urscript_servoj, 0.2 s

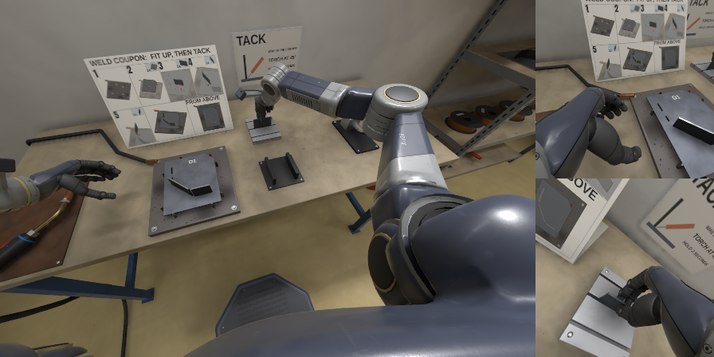R joints 27 90 -96 57 71 -55 39, 703 -182 51, 0 0 -100, 100 -1 0, 0, tips 15 40 124, 24 54 125, 5 54 126, -10 40 61, -21 40 55. L joints 84 68 -74 98 94 -63 20, 489 302 104, 2 -60 -80, -100 -4 0, 64, tips 15 -7 124, 21 -86 126, 4 -86 125, -12 -87 122, -27 -89 109. Torso joints 524. Base. Camera 104 -20 511, 56 -17 -81, -29 -96 0
servoj([0.4705, 1.5781, -1.6679, 0.9994, 1.2424, -0.9537, 0.6728]) # right
rq_move(255) # right
set_thumb([0.015, 0.040, 0.124]) # right
set_index([0.024, 0.054, 0.125]) # right
set_middle([0.005, 0.054, 0.126]) # right
set_ring([-0.010, 0.040, 0.061]) # right
set_little([-0.021, 0.040, 0.055]) # right
servoj([1.4726, 1.1934, -1.2925, 1.7070, 1.6486, -1.1037, 0.3526]) # left
rq_move(84) # left
set_thumb([0.015, -0.007, 0.124]) # left
set_index([0.021, -0.086, 0.126]) # left
set_middle([0.004, -0.086, 0.125]) # left
set_ring([-0.012, -0.087, 0.122]) # left
set_little([-0.027, -0.089, 0.109]) # left
set_torso([0.524])
set_base([0.000, 0.000, 0.0000])

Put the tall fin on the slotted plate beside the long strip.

servoj([0.4733, 1.6000, -1.6476, 1.0040, 1.2558, -0.9808, 0.6626]) # right
rq_move(254) # right
set_thumb([0.017, 0.057, 0.118]) # right
set_index([0.022, 0.047, 0.122]) # right
set_middle([0.005, 0.046, 0.122]) # right
set_ring([-0.010, 0.040, 0.059]) # right
set_little([-0.021, 0.040, 0.054]) # right
servoj([1.4738, 1.1930, -1.2924, 1.7080, 1.6488, -1.1039, 0.3522]) # left
rq_move(85) # left
set_thumb([0.016, -0.007, 0.124]) # left
set_ring([-0.013, -0.087, 0.121]) # left
set_little([-0.028, -0.088, 0.109]) # left
set_base([0.000, 0.000, -0.0003])
